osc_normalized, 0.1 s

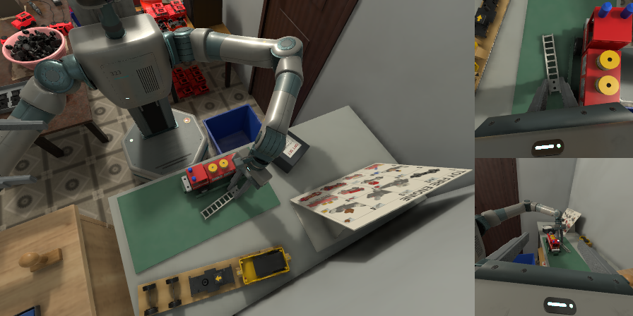R 464 -269 1094, 30 94 -13, 95 -31 -3, 128. L 687 154 823, 8 -41 -91, -98 -20 0, 29. Base. Camera 866 8 1556, -36 27 -90, 46 88 8

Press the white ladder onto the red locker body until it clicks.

[0.000, 0.000, 0.000, 0.000, 0.000, 0.000, -1.00, 0.003, 0.001, 0.011, 0.000, 0.000, 0.000, 1.00, 0.000, 0.000, 0.000]
